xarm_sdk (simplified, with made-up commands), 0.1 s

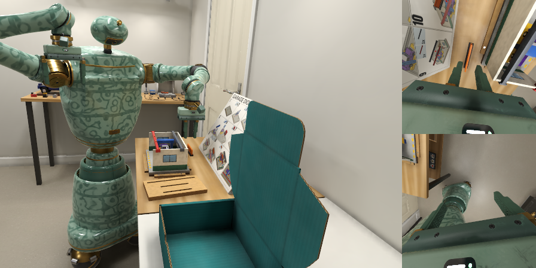R 340 -268 296, 0 0 -100, 0 -100 0, 110. L 580 140 82, -1 0 -100, -49 -87 0, 30. Base. Camera 1355 -579 410, -67 68 -29, 70 71 6
right.set_servo_cartesian([339.9, -268.1, 295.9, -180.0, 0.1, 0.0])
right.set_gripper_position(850)
left.set_servo_cartesian([579.7, 140.1, 81.9, -180.0, 0.4, -29.1])
left.set_gripper_position(232)
base.move(0.0, 0.0, 0.0)

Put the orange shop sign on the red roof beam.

right.set_servo_cartesian([339.8, -268.2, 295.8, -180.0, 0.0, 0.0])
left.set_servo_cartesian([579.8, 140.5, 78.7, -179.9, 0.4, -29.1])
base.move(0.1, -0.1, 0.0)
